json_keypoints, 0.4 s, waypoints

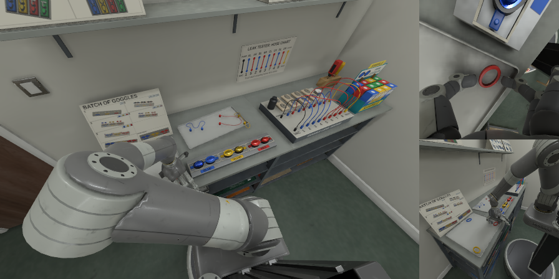R 372 224 834, -6 -4 -100, -84 -53 7, 47, tips 0 -36 158, 30 125 157, 0 34 160, -30 124 157. Base. Camera 14 139 1592, 61 -15 -78, -24 -97 0
{"arm": {"points": [378.8, 228.1, 954.2, 399.9, 241.3, 832.1, 343.8, 205.8, 836.7], "thumb": [0.0, -36.0, 157.7], "index": [30.3, 124.7, 156.7], "middle": [0.0, 33.9, 159.8], "ring": [-30.3, 124.5, 156.6]}, "base": [0.0, 0.0, 0.000]}

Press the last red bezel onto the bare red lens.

{"arm": {"points": [378.8, 228.4, 950.9, 400.2, 241.9, 828.8, 343.6, 206.0, 833.4], "index": [30.3, 124.8, 156.6], "middle": [0.0, 34.0, 159.7], "ring": [-30.3, 124.0, 156.7]}}
